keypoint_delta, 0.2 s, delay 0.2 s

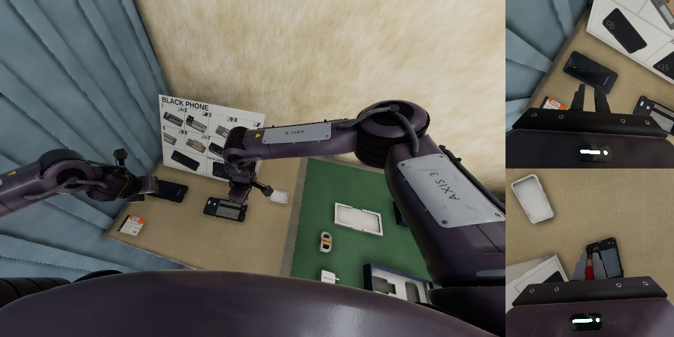R -30 600 293, 0 100 -1, -44 0 -90, 10. L -347 539 306, -8 89 45, 99 0 17, 17. Base. Head 5 54. Camera 1510, 0 81 59, 100 0 0

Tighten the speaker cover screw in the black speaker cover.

R500500501479501490523501509 L500500500 B500500500 E501500
